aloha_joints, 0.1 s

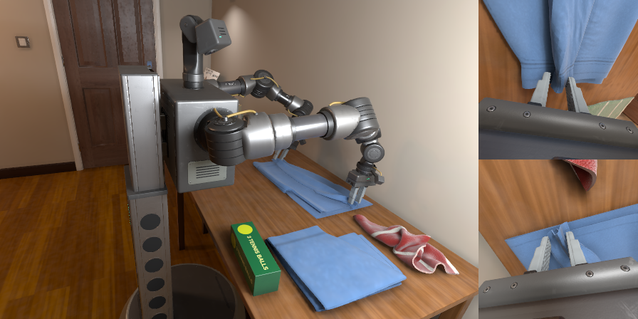R joints 100 9 -130 59 -64 32 52, 636 -203 792, -9 0 -100, -100 -1 9, 28. L joints 100 10 -136 61 -74 48 -136, 549 237 792, -43 0 -90, -90 0 43, 28. Torso joints 624. Base. Camera -172 -867 1353, 38 83 -41, 92 -39 6
[1.739, 0.170, -2.366, 1.071, -1.297, 0.840, -2.370, 0.25, 1.744, 0.153, -2.270, 1.027, -1.117, 0.559, 0.905, 0.25, 0.624, 0.000, 0.000, 0.000]

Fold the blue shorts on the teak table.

[1.742, 0.174, -2.356, 1.078, -1.295, 0.828, -2.362, 0.25, 1.744, 0.152, -2.270, 1.022, -1.114, 0.558, 0.904, 0.25, 0.624, 0.000, 0.000, 0.000]
